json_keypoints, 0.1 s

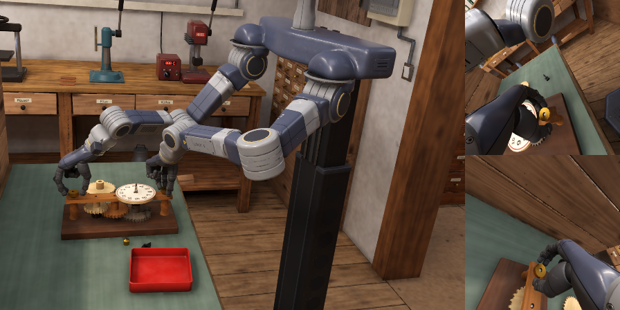R 656 -106 121, 0 0 -100, 90 -45 0, 32, tips 15 23 124, 24 71 126, 7 71 125, -10 40 66, -22 39 59. L 405 -51 120, 0 1 -100, -3 100 1, 33, tips 15 -23 124, 23 -71 125, 7 -71 125, -10 -40 64, -21 -39 58. Base. Camera 870 1187 777, -44 -81 -38, -89 45 9
{"right": {"points": [655.1, -106.5, 241.0, 632.1, -94.3, 121.0, 679.1, -117.7, 121.0], "thumb": [15.1, 23.1, 124.4], "index": [23.6, 70.5, 125.7], "middle": [6.8, 70.7, 125.0], "ring": [-9.6, 40.1, 66.2], "little": [-21.6, 39.3, 59.0]}, "left": {"points": [404.5, -51.6, 240.0, 404.2, -24.4, 120.2, 406.0, -77.0, 119.8], "thumb": [14.8, -23.1, 124.4], "index": [23.4, -70.7, 125.3], "middle": [6.5, -70.8, 125.4], "ring": [-9.7, -39.9, 63.8], "little": [-21.2, -38.6, 57.7]}, "base": [0.0, 0.0, 0.000]}

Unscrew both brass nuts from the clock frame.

{"right": {"points": [656.1, -105.1, 240.9, 640.0, -90.5, 121.0, 671.1, -120.1, 120.9], "thumb": [15.1, 28.1, 124.4], "index": [23.6, 64.5, 125.7], "middle": [6.8, 65.7, 125.0], "ring": [-9.6, 40.3, 65.8], "little": [-21.4, 39.3, 59.1]}, "left": {"points": [403.9, -51.7, 240.8, 409.9, -30.7, 120.8, 398.5, -72.7, 120.8], "thumb": [14.8, -28.1, 124.4], "index": [23.4, -65.7, 125.3], "middle": [6.4, -65.8, 125.4], "ring": [-9.7, -40.0, 65.7], "little": [-21.1, -39.1, 58.8]}, "base": [0.0, 0.1, 0.000]}
